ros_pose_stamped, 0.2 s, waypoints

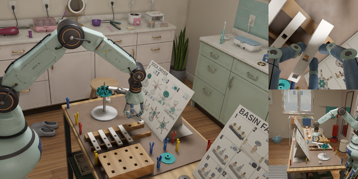R 563 -75 118, 2 10 -100, 97 26 4, 26, tips 0 -24 147, 16 10 146, -17 11 146. Base. Camera 5 -1126 910, 41 78 -48, 90 -44 6
pose: {position: {x: 0.5629, y: -0.0753, z: 0.1176}, orientation: {x: -0.608, y: -0.792, z: -0.045, w: 0.022}}
gripper: {position: 0.0258}
thumb: {thumb_x: 0.0000, thumb_y: -0.0236, thumb_z: 0.1466}
index: {index_x: 0.0155, index_y: 0.0104, index_z: 0.1460}
middle: {middle_x: -0.0171, middle_y: 0.0109, middle_z: 0.1457}
base: {forward: 0.0000, left: 0.0000, turn_left: 0.000}

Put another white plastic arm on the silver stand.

pose: {position: {x: 0.5606, y: -0.0321, z: 0.1626}, orientation: {x: -0.453, y: -0.891, z: -0.035, w: 0.009}}
gripper: {position: 0.0107}
thumb: {thumb_x: 0.0000, thumb_y: -0.0187, thumb_z: 0.1454}
index: {index_x: 0.0144, index_y: 0.0056, index_z: 0.1450}
middle: {middle_x: -0.0159, middle_y: 0.0081, middle_z: 0.1447}
base: {forward: -0.0002, left: 0.0001, turn_left: 0.000}
